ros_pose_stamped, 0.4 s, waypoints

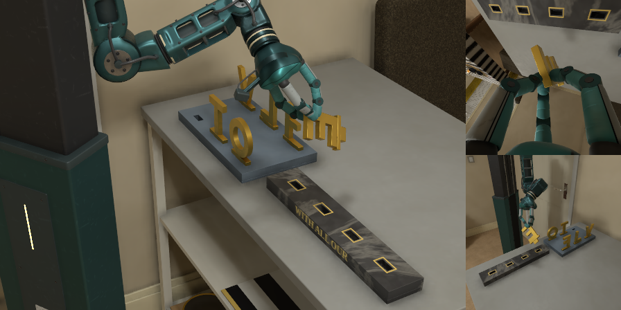R 246 -367 237, 19 -56 -80, 91 40 -6, 4, tips 0 -5 152, 17 10 150, -5 3 153. Base. Camera -932 -859 895, 75 42 -51, 49 -87 -1
pose: {position: {x: 0.2458, y: -0.3674, z: 0.2366}, orientation: {x: 0.510, y: 0.801, z: -0.196, w: 0.245}}
gripper: {position: 0.0037}
thumb: {thumb_x: 0.0000, thumb_y: -0.0050, thumb_z: 0.1524}
index: {index_x: 0.0166, index_y: 0.0096, index_z: 0.1502}
middle: {middle_x: -0.0054, middle_y: 0.0031, middle_z: 0.1530}
base: {forward: 0.0000, left: 0.0000, turn_left: 0.000}

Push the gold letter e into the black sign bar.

pose: {position: {x: 0.2097, y: -0.4412, z: 0.2280}, orientation: {x: 0.357, y: 0.879, z: -0.291, w: 0.123}}
gripper: {position: 0.0427}
thumb: {thumb_x: 0.0000, thumb_y: 0.0281, thumb_z: 0.1260}
index: {index_x: -0.0181, index_y: -0.0103, index_z: 0.1216}
middle: {middle_x: 0.0340, middle_y: -0.0195, middle_z: 0.1106}
base: {forward: 0.0001, left: 0.0000, turn_left: 0.000}
